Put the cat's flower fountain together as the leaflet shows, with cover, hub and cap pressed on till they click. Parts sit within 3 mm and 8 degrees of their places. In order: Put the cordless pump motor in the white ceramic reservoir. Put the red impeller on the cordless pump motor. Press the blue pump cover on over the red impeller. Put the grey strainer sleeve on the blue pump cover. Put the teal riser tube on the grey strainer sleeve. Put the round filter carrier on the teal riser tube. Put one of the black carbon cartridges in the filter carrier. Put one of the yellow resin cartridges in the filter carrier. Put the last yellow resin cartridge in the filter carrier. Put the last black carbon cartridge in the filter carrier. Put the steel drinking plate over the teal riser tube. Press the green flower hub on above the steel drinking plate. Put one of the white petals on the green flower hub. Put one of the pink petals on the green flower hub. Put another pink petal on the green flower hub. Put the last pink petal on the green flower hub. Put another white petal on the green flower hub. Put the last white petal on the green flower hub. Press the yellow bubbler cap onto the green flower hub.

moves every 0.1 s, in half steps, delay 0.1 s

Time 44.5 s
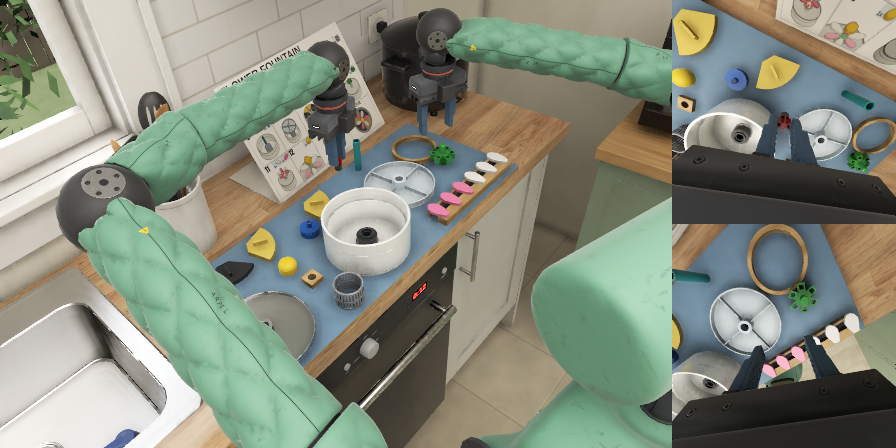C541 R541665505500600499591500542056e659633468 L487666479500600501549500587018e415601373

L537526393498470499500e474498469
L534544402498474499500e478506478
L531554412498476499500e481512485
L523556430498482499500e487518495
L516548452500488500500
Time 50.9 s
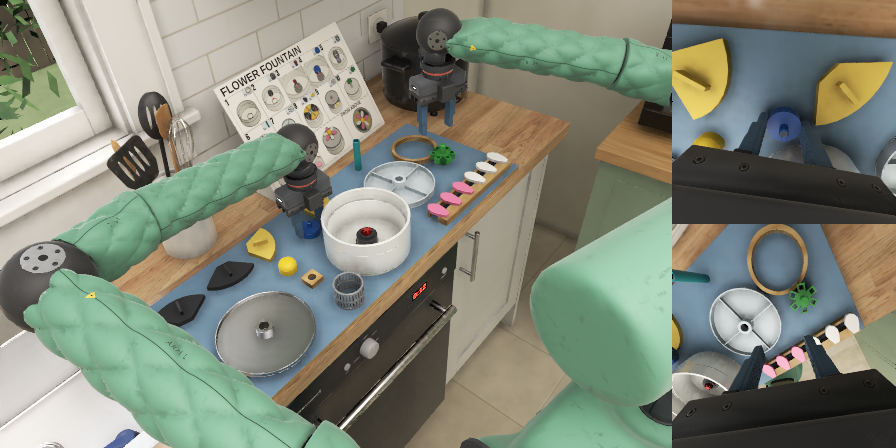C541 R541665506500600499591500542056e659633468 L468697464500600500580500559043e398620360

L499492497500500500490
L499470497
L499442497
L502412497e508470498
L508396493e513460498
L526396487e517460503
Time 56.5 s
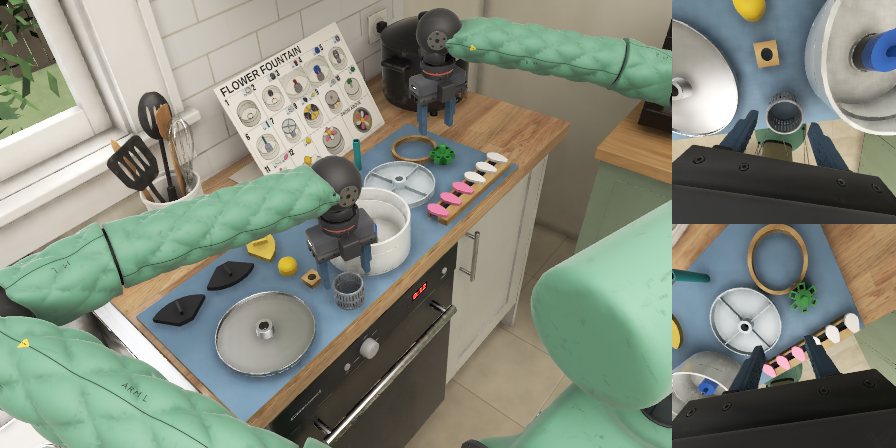C541 R541665505500600499591500542056e659634468 L488684416501600500591499542070e389612338

L502544497499502502500e502522522
L501538498e503516520
L501522498
hold
hold
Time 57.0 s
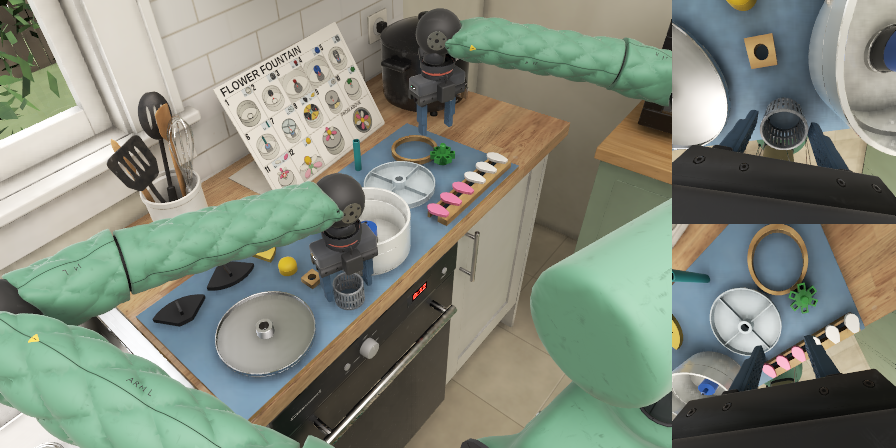C541 R541665506500600499591500542056e659634468 L488692416500600500591500542070e389615341

hold
L499498497500500500460
L499498497500500500460
L501498498500500500460
L501498498500500500460
L501498498500500500490
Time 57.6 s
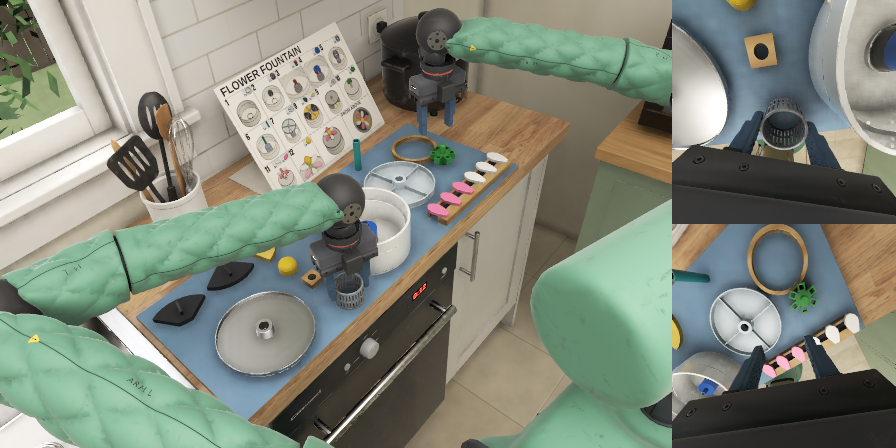C541 R541665506500600499591500542056e659634468 L488692416500600500591500542057e389615341

L499498497502500501490
L499494497502500501490
L499470497
L500440500
L505404507e511464497
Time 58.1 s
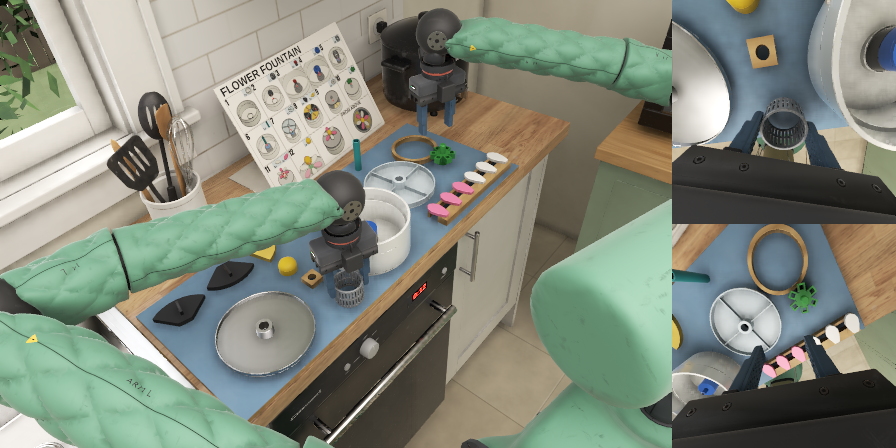C541 R541665506500600499591500542056e659634468 L488689416499600500591500542057e389614341

L509384521e519452504
L516376548e533448528
L522396575498500499500e542456551
L530446597
L534498611
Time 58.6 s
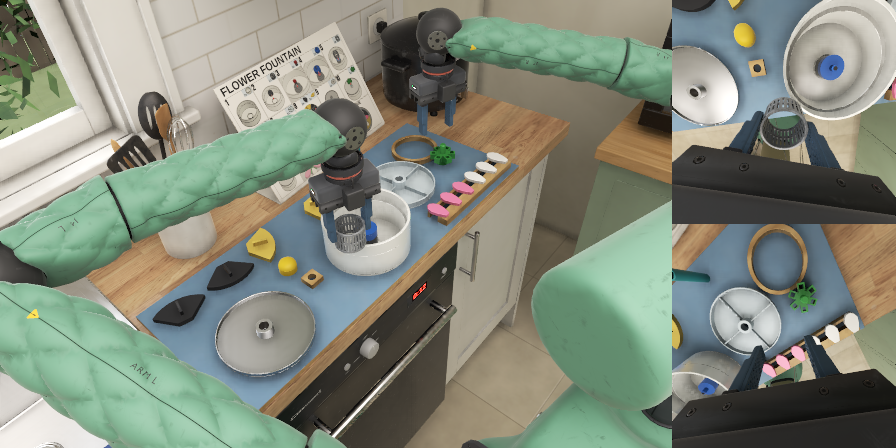C541 R541665505500600499591500542056e659633468 L492662428500600500591500542057e395602343

L533546605
L527566591e541536587
L518568558e526536563
L510554531e516530541
L503530511e505526524
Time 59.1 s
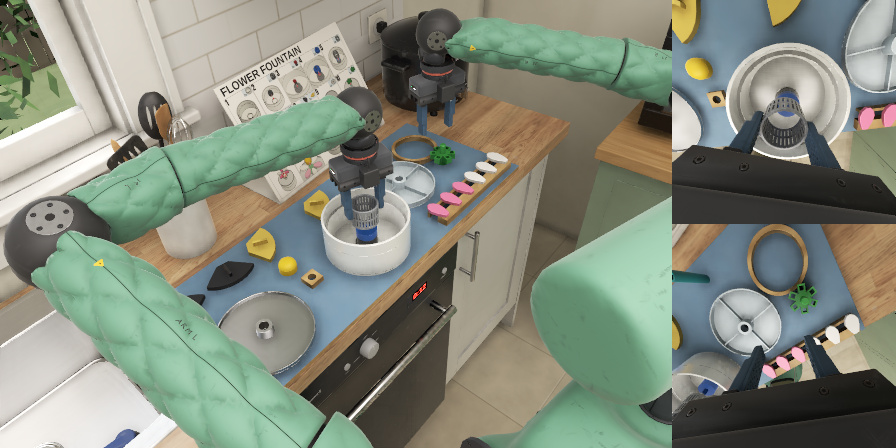C541 R541665506500600499591500542056e659633468 L499674450500600499591501542057e406605364

Le503520515
hold
hold
L499514497
L497530498
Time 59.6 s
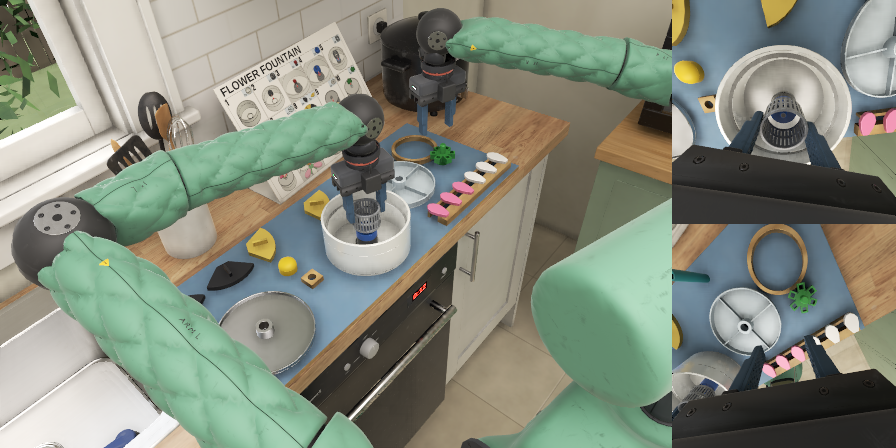C541 R541665506500600499591500542056e659633468 L499677451500600500591500542057e407607366

L497548498
L497554498e500530516
L500550496
L500532496
L500514496
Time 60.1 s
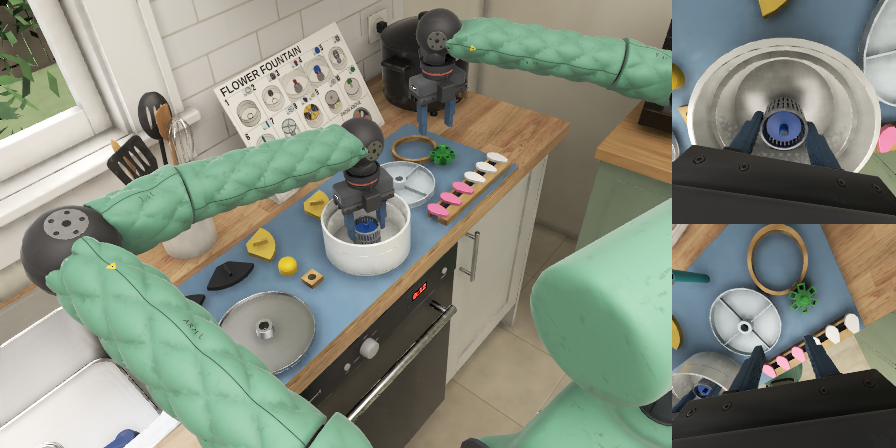C541 R541665506500600499591500542056e659634468 L499690451500600500591500542057e406612368

hold
hold
R499498497500498500473 L499498497500500500513
hold
hold
R497496496
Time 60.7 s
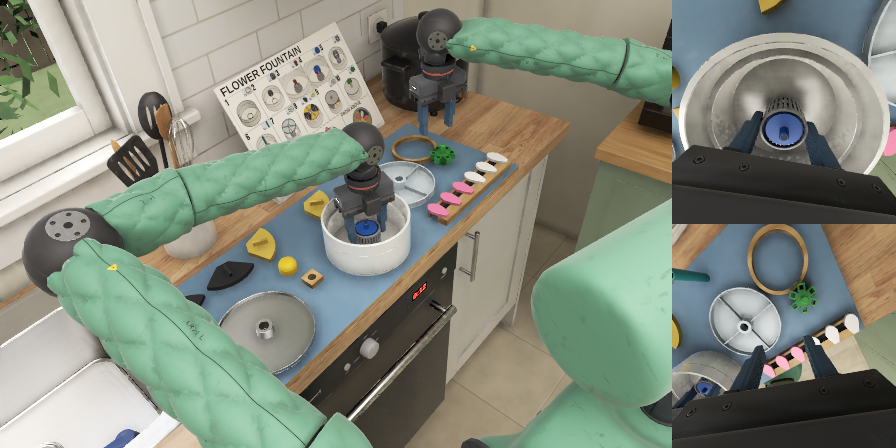C541 R541665506500600499591500542043e659634468 L499691451500600500591500542067e406613368

hold
hold
R488498500 L499482497
R472504505 L499456497
R444508514 L491428495
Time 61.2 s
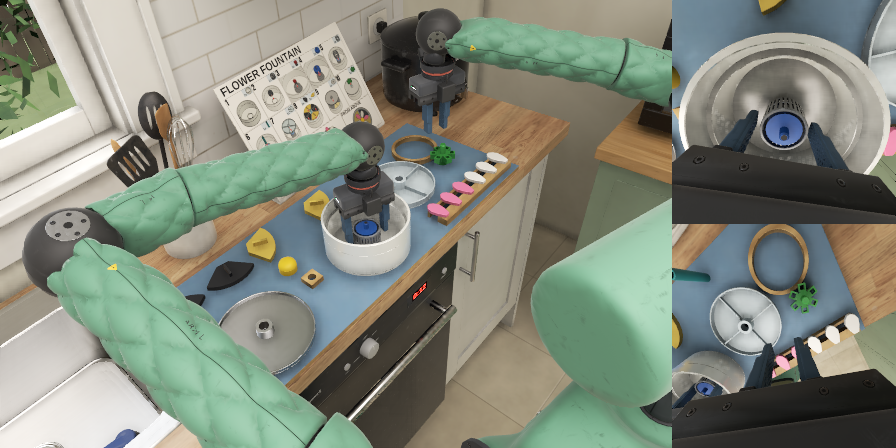C541 R539665506500600499591500542029e657634469 L499689451500600500591500542070e406612367

R414512523 L475406488e492468473
R390514528 L450410479e478472453
R379516531 L423428466500498500500e462488437
R377516534 L400456457500496500500e450508426
R380516534 L383474450500496500500e442518412
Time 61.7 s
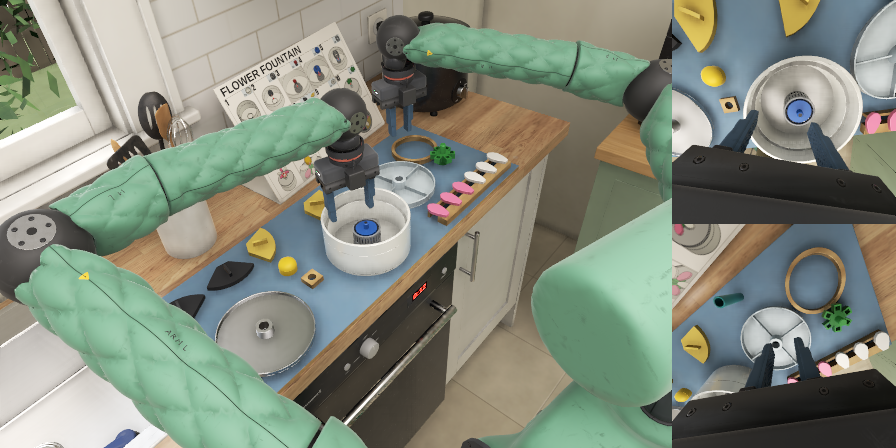C541 R519669512500600499591500542029e637634473 L490671448500600500591500542070e401606357

R403514526 L378496447500496500500e440530407
R429512520 L372508446500496500500e442538403
R464506512 L376520447500496500500e450544410
R488500505503500502500 L378526448500496500500e454548410
R500496500 L380532449499496502500e460550416
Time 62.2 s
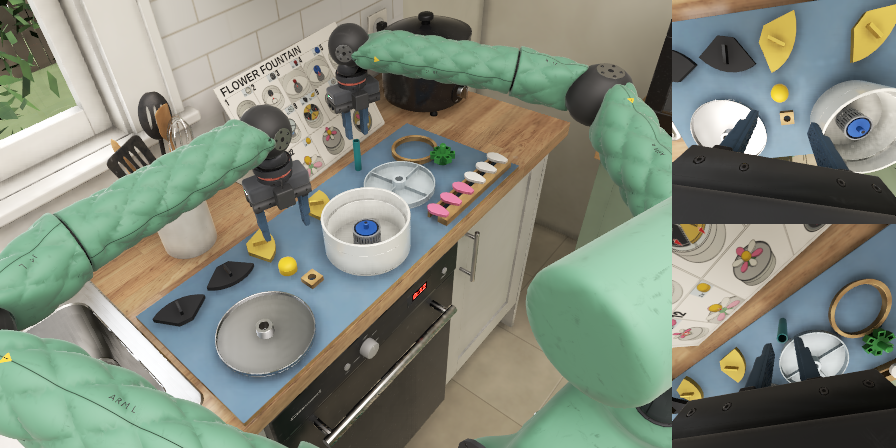C541 R496674519501600499591500542029e614634474 L458671435501600500589499545070e386612330

L379536450499496502500e465552419
L377542449499496502500e469552416
L377544449500496500500e475548417
L385540451500496500500e482542426
L396534457499496502500e486540439
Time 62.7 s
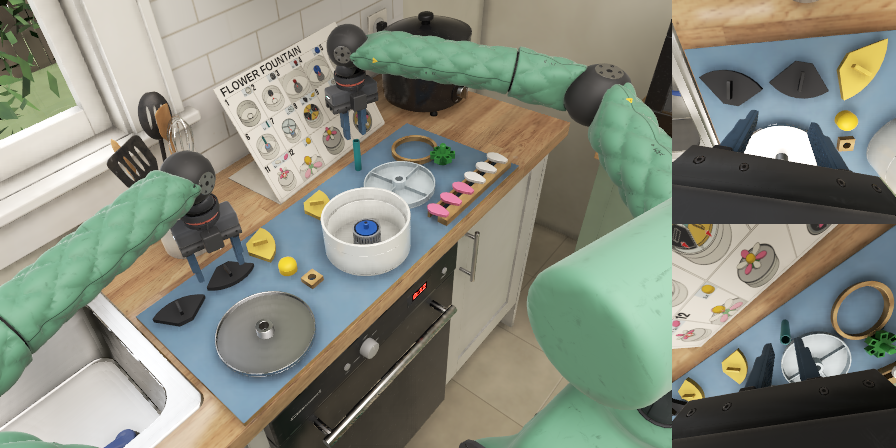C541 R495673519500600500591500542029e614634474 L425681421501600500588499548070e377624304

L417532465501496503500e492530454
L441526474e495522472
L467516486
hold
R503498499 L501498498
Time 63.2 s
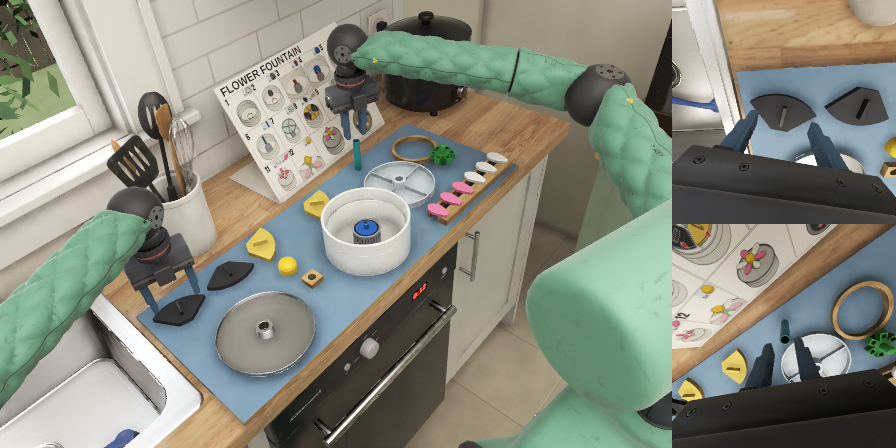C541 R496673519500600500591500542029e614635474 L406689413500600501586499550070e375631290

hold
hold
hold
hold
R507496499 L504496500
hold
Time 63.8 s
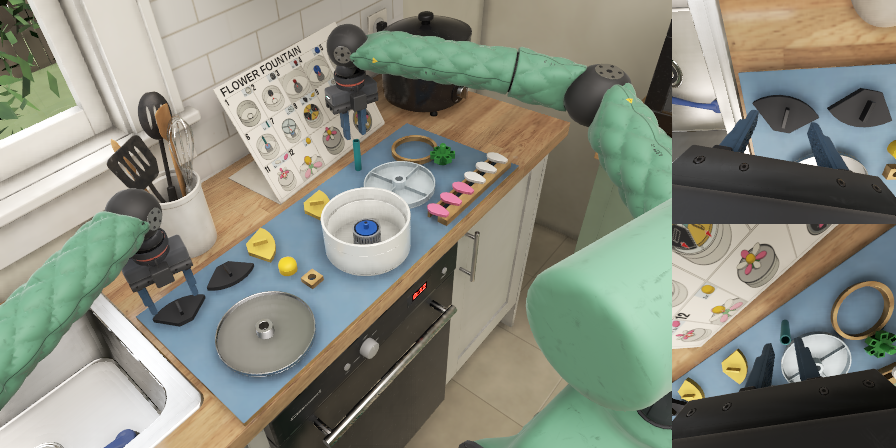C541 R495673519500600500591500542029e614635474 L405690413500600501586500550070e375631290

hold
hold
R503518499 L503496499
R503540499
R503552499
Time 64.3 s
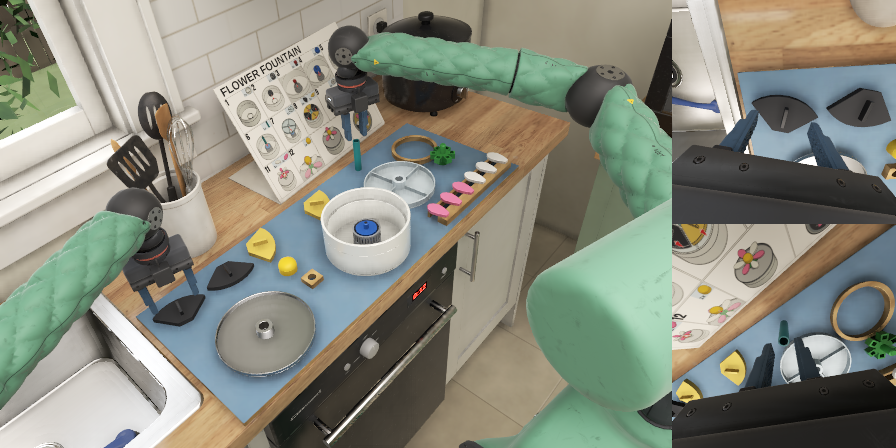C541 R496676519500600500591500542029e615635475 L406689413500600501586500550070e375631290

R503544499
R503528499
R503508499500500500500
hold
hold
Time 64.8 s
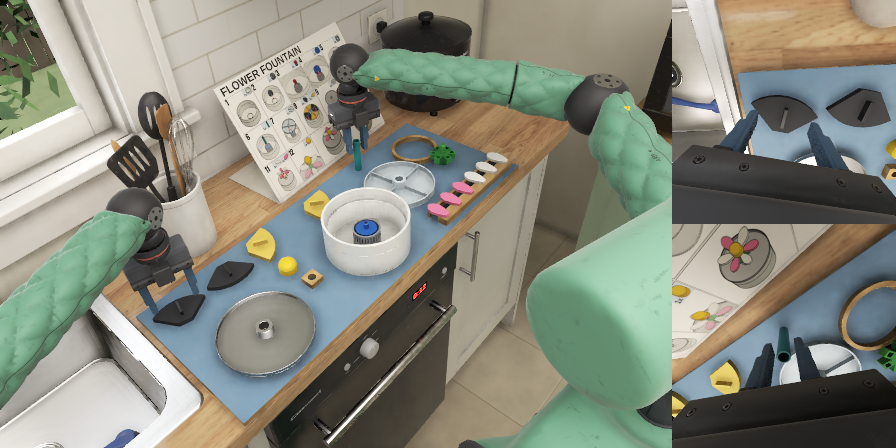C541 R496684519500600500590500543029e615640475 L406689414500600501586500550070e375631290

R503496499500500500471
hold
hold
R504498497
R504494497
R504480497
